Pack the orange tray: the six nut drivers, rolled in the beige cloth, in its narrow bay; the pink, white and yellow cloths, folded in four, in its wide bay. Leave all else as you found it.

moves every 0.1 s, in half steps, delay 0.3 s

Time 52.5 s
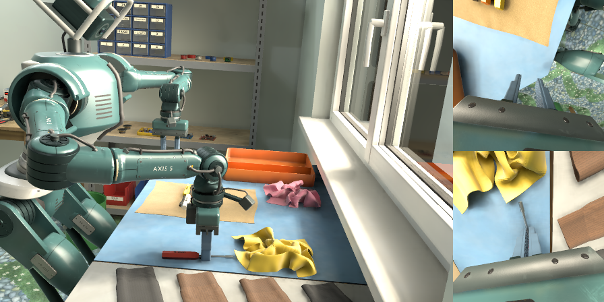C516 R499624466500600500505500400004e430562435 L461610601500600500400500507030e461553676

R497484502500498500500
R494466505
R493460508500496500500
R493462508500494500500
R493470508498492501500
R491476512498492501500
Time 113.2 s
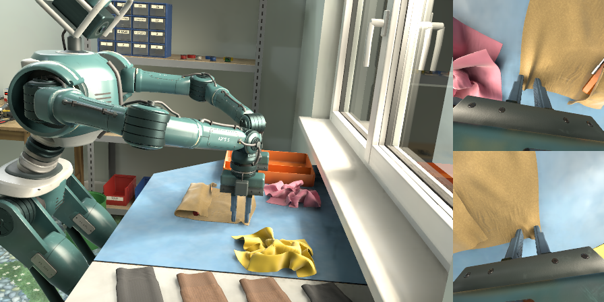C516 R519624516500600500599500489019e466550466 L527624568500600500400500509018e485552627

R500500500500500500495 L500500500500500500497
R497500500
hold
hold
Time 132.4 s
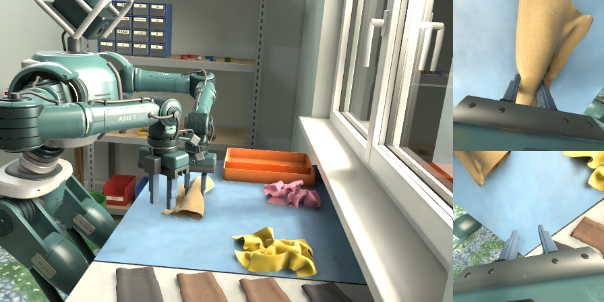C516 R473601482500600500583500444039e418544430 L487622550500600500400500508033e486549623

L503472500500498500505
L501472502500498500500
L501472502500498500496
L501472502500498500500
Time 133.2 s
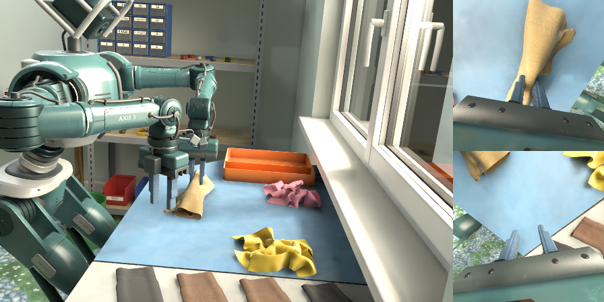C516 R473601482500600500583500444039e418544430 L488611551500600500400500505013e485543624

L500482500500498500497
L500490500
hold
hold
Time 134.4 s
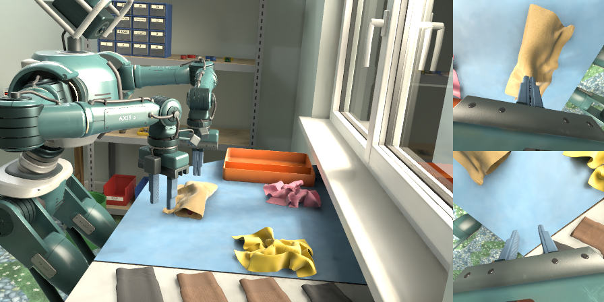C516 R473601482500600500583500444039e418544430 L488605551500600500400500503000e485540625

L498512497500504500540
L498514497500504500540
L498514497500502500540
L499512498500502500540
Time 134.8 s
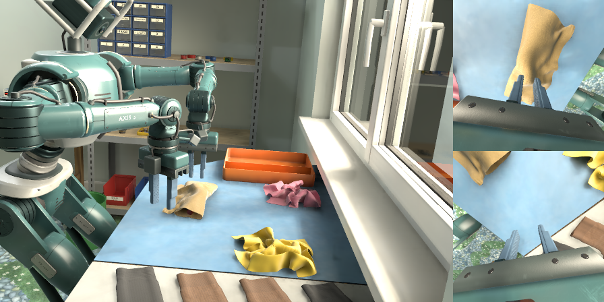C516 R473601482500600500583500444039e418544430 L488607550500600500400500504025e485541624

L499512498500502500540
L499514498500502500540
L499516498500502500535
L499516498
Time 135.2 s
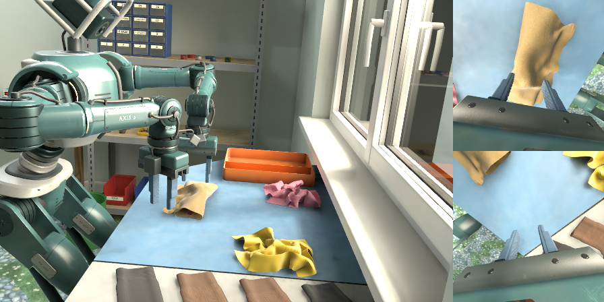C516 R473601482500600500583500444039e418544430 L487610550500600500400500506057e485543624

L500518500
L501518502
L500518500
L500520500
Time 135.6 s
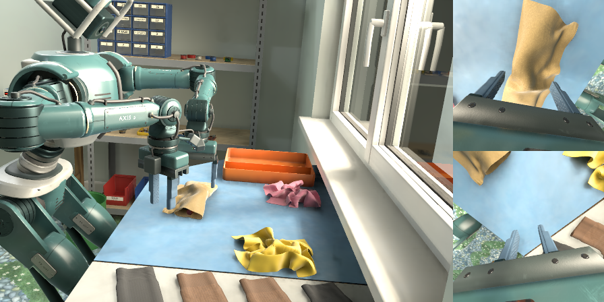C516 R473601482500600500583500444039e418544430 L487613550500600500400500508097e485544623

L500520500
L500520500
L500520500
L500522500
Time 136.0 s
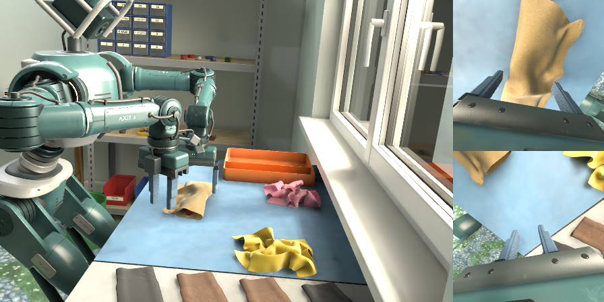C516 R473601482500600500583500444039e418544430 L487617550500600500400500508101e486547623

L502522499
hold
L500504500
L498500501
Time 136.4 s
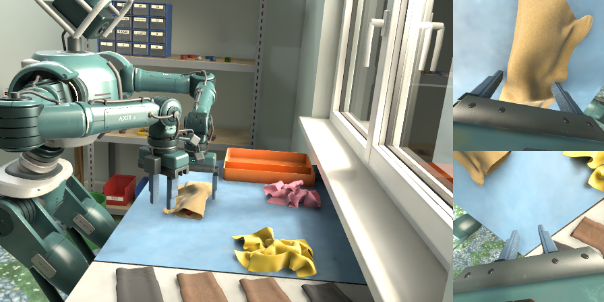C516 R473601482500600500583500444039e418544430 L487622550500600500400500508101e486550622

hold
hold
hold
L500500500500500500493
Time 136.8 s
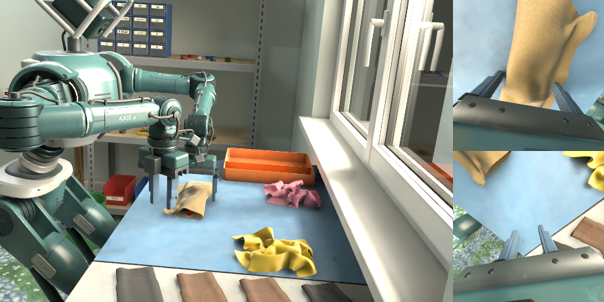C516 R473601482500600500583500444039e418544430 L487623550500600500400500508101e486551622

hold
hold
hold
L500500500500500500492
hold
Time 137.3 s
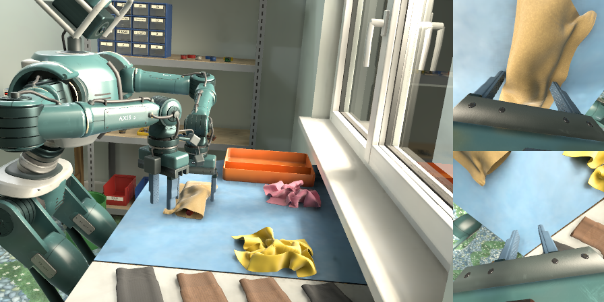C516 R473601482500600500583500444039e418544430 L487623550500600500400500508094e486551622

L500500500500500500490
L500500500500500500490
hold
hold
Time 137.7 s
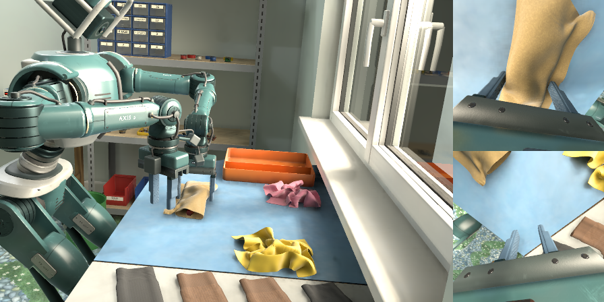C516 R473601482500600500583500444039e418544430 L487623550500600500400500508081e486551622

L500500500500500500493
hold
hold
hold
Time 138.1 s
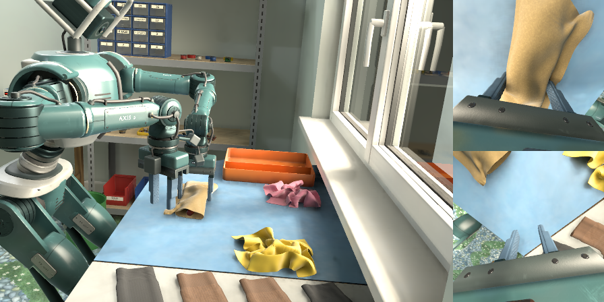C516 R473601482500600500583500444039e418544430 L487623550500600500400500508072e486551622

L500500500500500500492
hold
hold
hold
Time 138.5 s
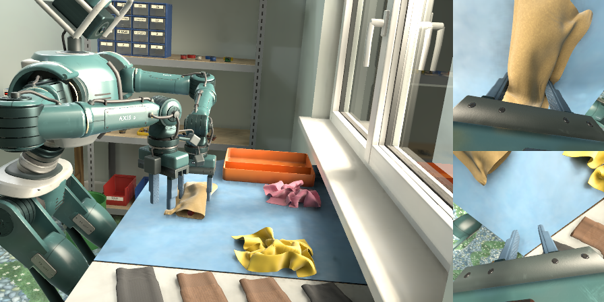C516 R473601482500600500583500444039e418544430 L487623550500600500400500508065e486551622

L500500500500500500491
hold
hold
hold
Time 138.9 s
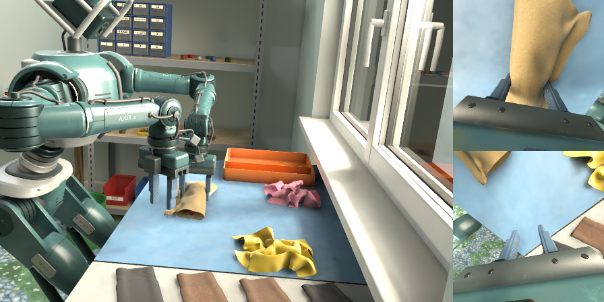C516 R473601482500600500583500444039e418544430 L487623550500600500400500508061e486551622

L500500500500500500492
hold
hold
hold
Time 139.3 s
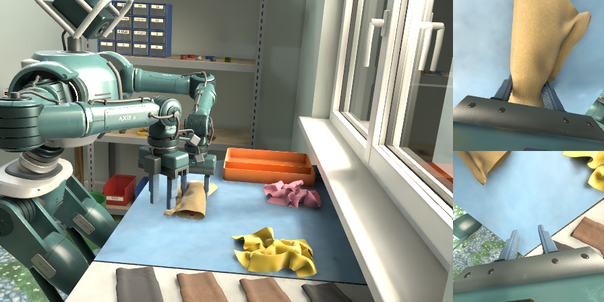C516 R473601482500600500583500444039e418544430 L487623550500600500400500508048e486551622

L500500500500500500490
L500500500500500500490
L500500500500500500490
L500500500500500500490
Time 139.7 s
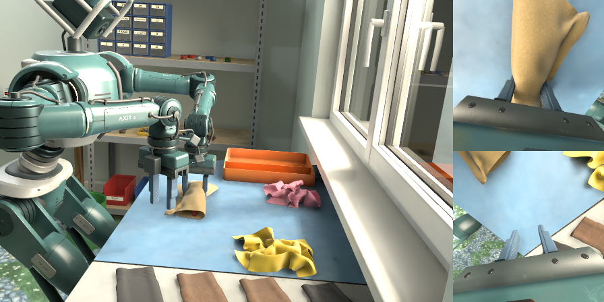C516 R473601482500600500583500444039e418544430 L487623550500600500400500508045e486551622

L500500500500500500490
L500502500500500500490
L500502500500500500490
L502502499500500500490
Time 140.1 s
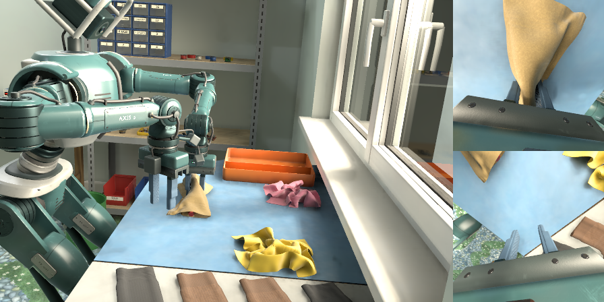C516 R473601482500600500583500444039e418544430 L487623550500600500400500508026e486551622

L503504500500500500490
hold
hold
hold
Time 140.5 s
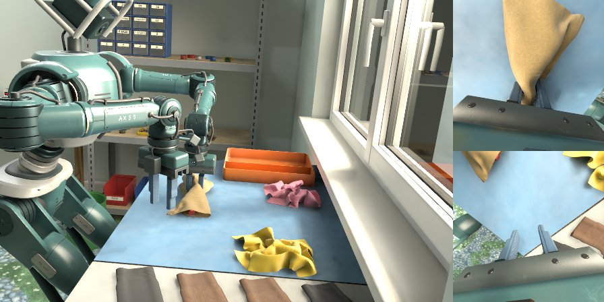C516 R473601482500600500583500444039e418544430 L487623550500600500400500508020e486550622

L500502500
L500498500
L503496500
L503494500
L500492500
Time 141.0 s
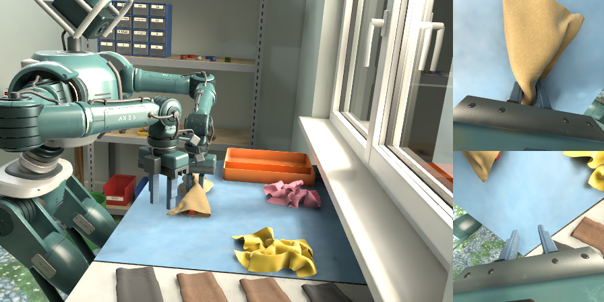C516 R473601482500600500583500444039e418544430 L487623550500600500400500508020e486550622

L499492498
L500492500e502486496
L500492500e500488497
L500492500
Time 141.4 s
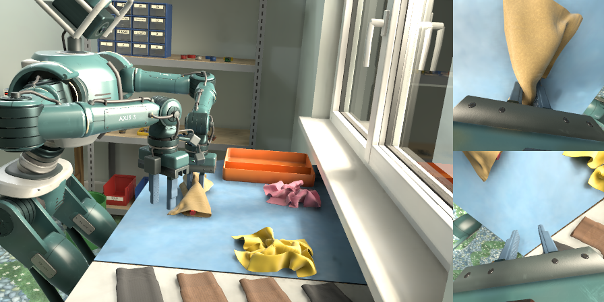C516 R473601482500600500583500444039e418544430 L487622550500600500400500508019e486550623

L500492500
L500488500
L500488500
L500490500
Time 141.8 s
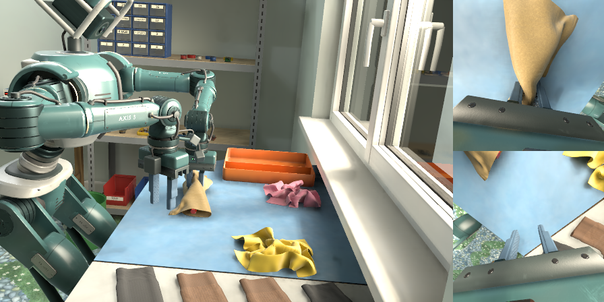C516 R473601482500600500583500444039e418544430 L487620550500600500400500508018e486548622

L500490500
L500488500
L500488500
L500488500
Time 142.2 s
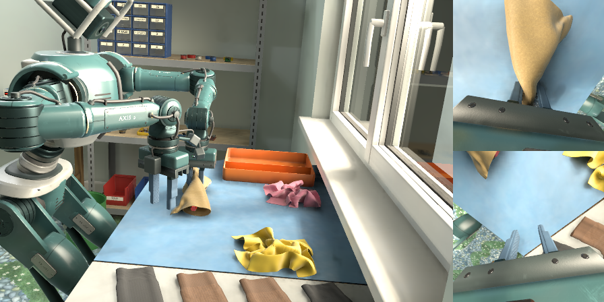C516 R473601482500600500583500444039e418544430 L487619550500600500400500508018e486547623

L500486500
hold
hold
L500500500500500500492
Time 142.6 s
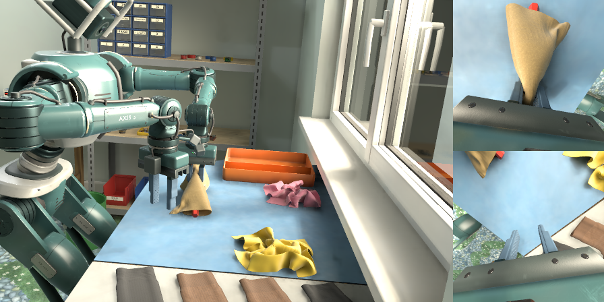C516 R473601482500600500583500444039e418544430 L487616550500600500400500508018e486546623

L500500500500500500492
L500498500500500500492
L500498500500500500493
hold
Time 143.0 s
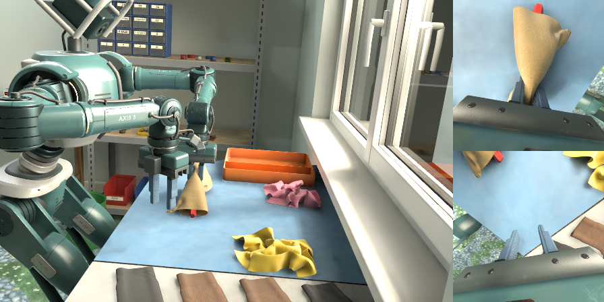C516 R473601482500600500583500444039e418544430 L487615550500600500400500508015e485545623

hold
hold
hold
L500500500
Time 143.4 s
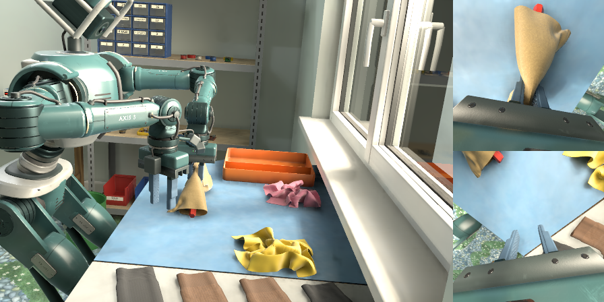C516 R473601482500600500583500444039e418544430 L487615550500600500400500508015e485545623

hold
hold
L500504500
L500508500
L500512500
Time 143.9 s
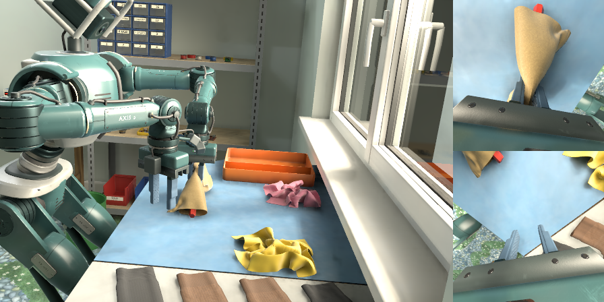C516 R473601482500600500583500444039e418544430 L487615550500600499400500508014e485545623

L500514500
L500516500
L500514500
L500514500
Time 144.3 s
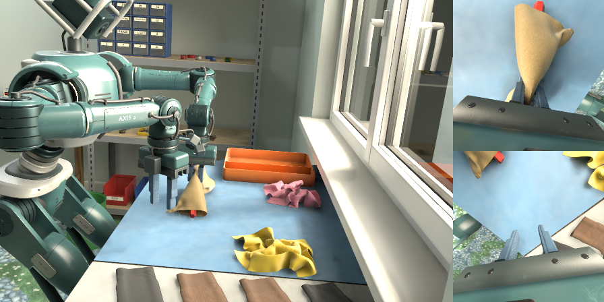C516 R473601482500600500583500444039e418544430 L487617550500600499400500508014e486546623

L500518500
L500518500
L500514500
hold
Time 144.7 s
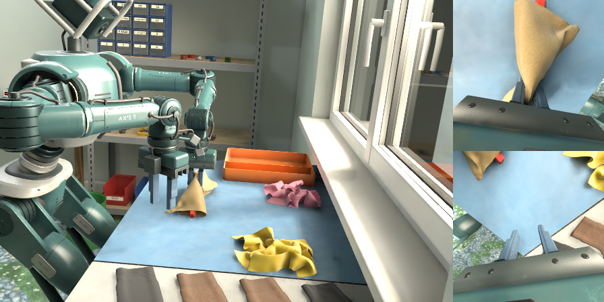C516 R473601482500600500583500444039e418544430 L487620550500600499400500508014e486548623

hold
hold
hold
hold
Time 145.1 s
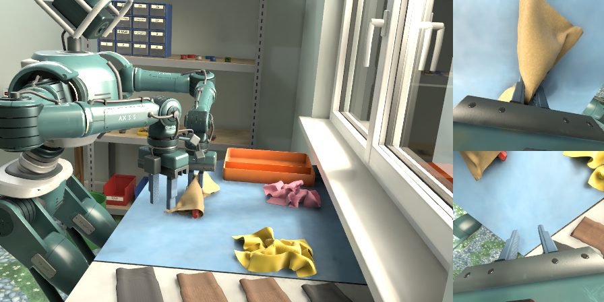C516 R472601482500600500583500444039e418544430 L487621549501600499400501508013e486549623

L498512501501500502510
hold
hold
hold
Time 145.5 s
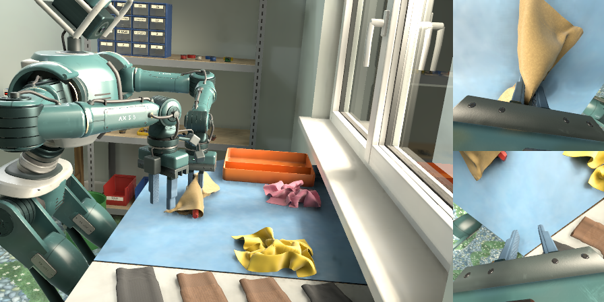C516 R472601482500600500583500444039e418544430 L487621549501600499400501508016e486549623

L498498501500500500509
hold
L500500500
hold
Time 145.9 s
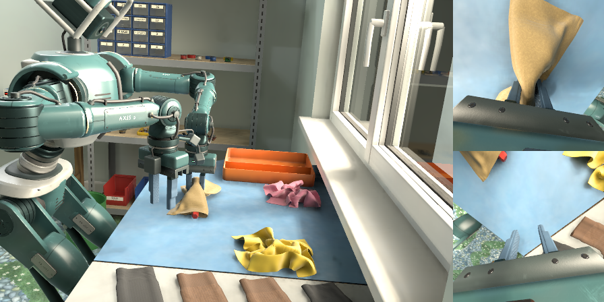C516 R473601482500600500583500444039e418544430 L487622550500600500400500508028e486550622

L500500500500500500509
hold
hold
hold
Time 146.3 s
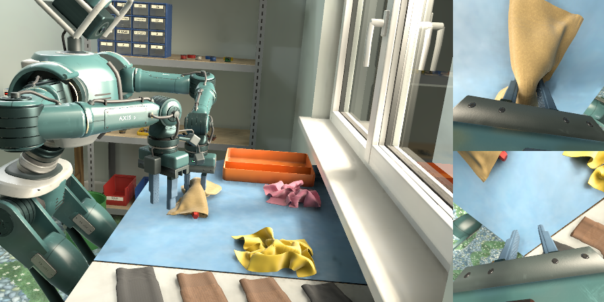C516 R473601482500600500583500444039e418544430 L487622550500600500400500508033e486550622

L500500500500500500510
hold
hold
hold
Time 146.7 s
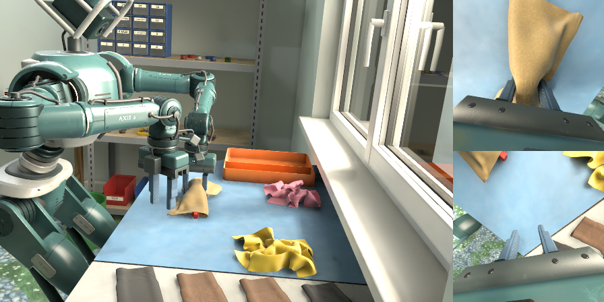C516 R473601482500600500583500444039e418544430 L487622550500600500400500508042e486550622

L500500500500500500510
hold
hold
hold
hold
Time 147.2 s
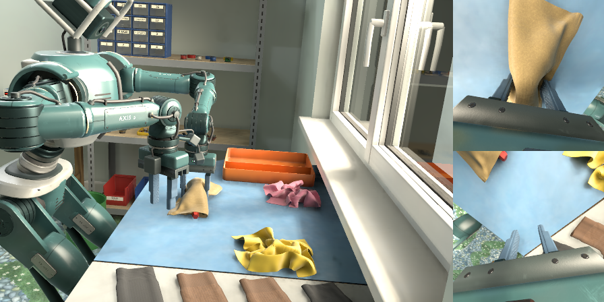C516 R473601482500600500583500444039e418544430 L487622550500600500400500508060e486550622

hold
L500482500500500500505
L500466500500500500508
L500460500
L500462500e500476503
L500466500e499472498
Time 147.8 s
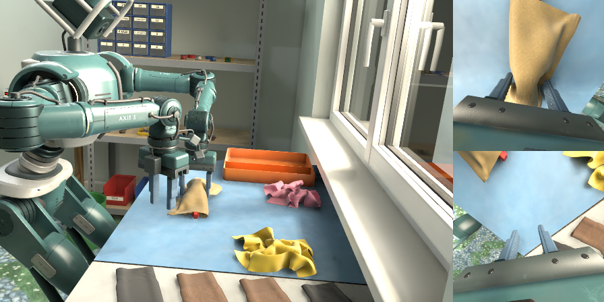C516 R473601482500600500583500444039e418544430 L487619550500600500400500508068e486549623

L500472500e499480498
L500478500
L500480503
L494490509
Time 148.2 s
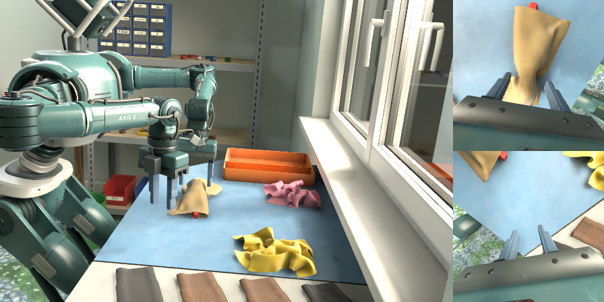C516 R472601483500600500583500444039e418543430 L487612550500600500400500508070e485544623

L491498517500500500493
L488500527
L484500535500500500487
L480502540
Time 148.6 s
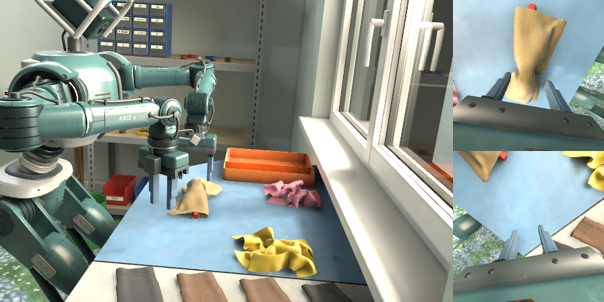C516 R473601482500600500583500444039e418544430 L487608551500600500400500508070e485542624

L477502545500500500490
L475500549
L473500553503500500488
L472500556
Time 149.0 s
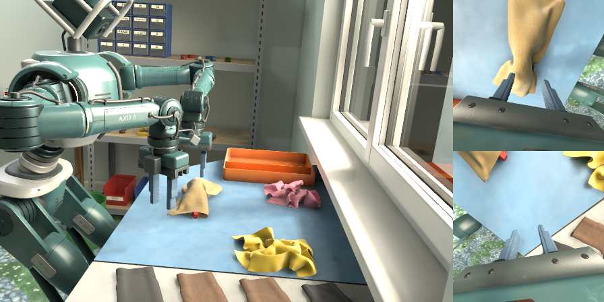C516 R473601482500600500583500444039e418544430 L482608559500600499400500508051e484541632

L474500555500500500500
L484500535
hold
hold
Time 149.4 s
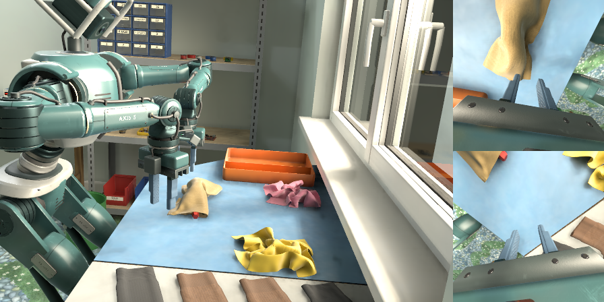C516 R473601482500600500583500444039e418544430 L476608571500600500400500508035e482541643

hold
R501506534500488500497 L499504498
R502514566500476500500 L500508497500500500497e502498496
R504516575500472500500 L503510498e502498496
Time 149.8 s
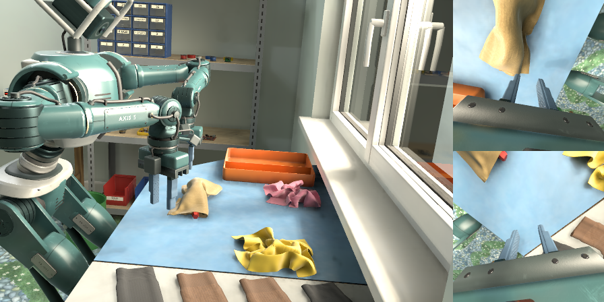C516 R473601482500600500583500444039e418544430 L475608574500600500400500508035e480541648

R503516573500474500500 L504508495
R502516569500476500500 L504510495
R503516563500476500500 L504512495500500500497
R502516559500478500495 L502512496
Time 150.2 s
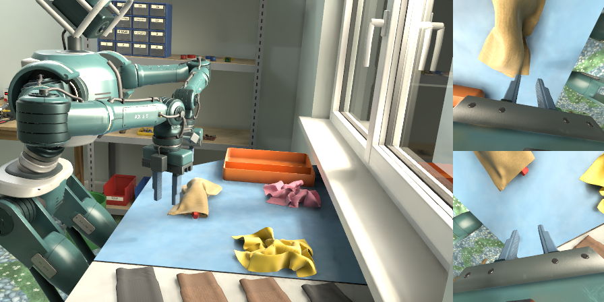C516 R473603494500600500590500456039e428542433 L475610573500600500400500508032e481541647

R502516556502480499494 L501510494
R503514550502482499500 L501510494
R503514543500484500500 L502510496500500500497
R503516533500488500500e531498527 L502508496
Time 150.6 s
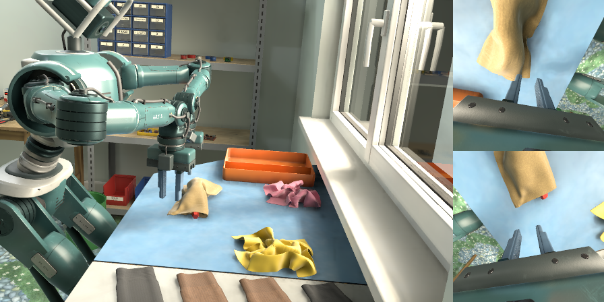C516 R474607510500600500597500475030e442542441 L476612572500600500400500508029e481542645

R502516526500490500500 L502508496
R501514522500490500500
R500514520500492500500
R501514517500494500500
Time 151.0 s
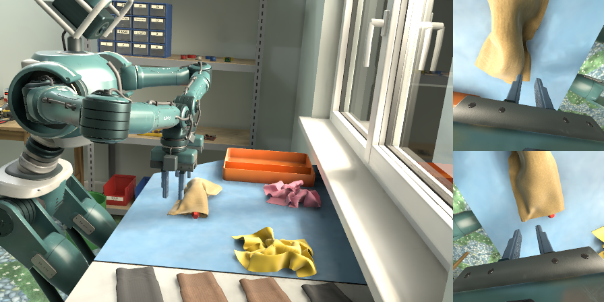C516 R475611518500600500599500486030e451543447 L476615571500600500400500508026e482544644

R501514512502496499500
R500510507
R500502503501498502500
hold
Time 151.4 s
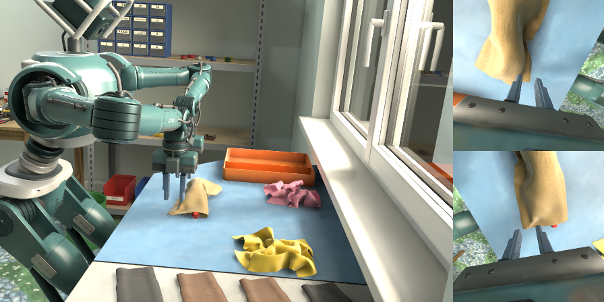C516 R475614522500600500600500492030e455544451 L476615571500600500400500508026e482544644

R500500500500500500500
hold
R499502498500500500497
R499508498500500500497 L501508502500498500500
R499514498 L502516503500494500500
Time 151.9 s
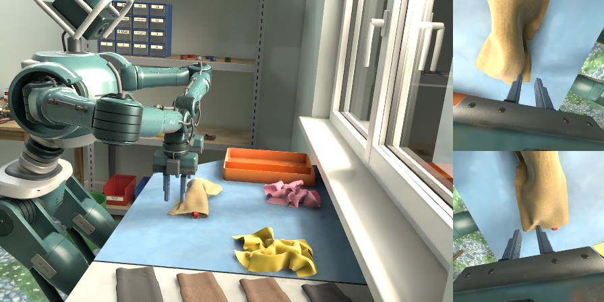C516 R475615523500600501600500493030e455545451 L476615571500600500400500508026e482544644

R498520501500502500500 L502520506500494500500
R498522501500502500496 L502522506500494500497
R497524500 L504524505500494500500
R497524500 L502524503500494500500
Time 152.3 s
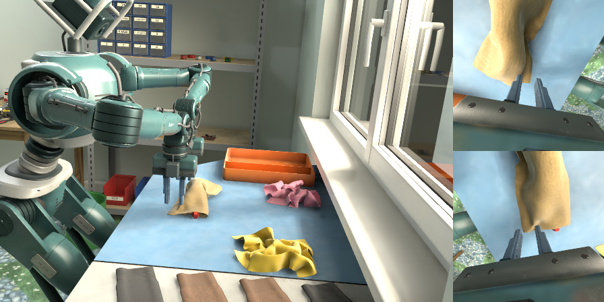C516 R475616523500600501600500493027e455546451 L477616571500600500400500506026e482545644

R497522500500502500500 L501522504500494500500e502504499
R498518501 L501518504500494500500
R498510501
R500504500500500500497 L501504502500500500497
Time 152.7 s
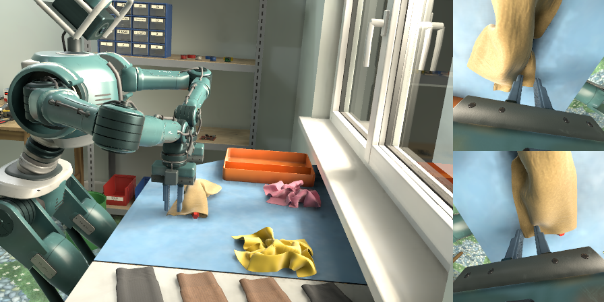C516 R474622523500600501600500492023e456549452 L477622572500600500400500501023e482548645

R499504498500500500508 L501504502500500500509
hold
hold
hold
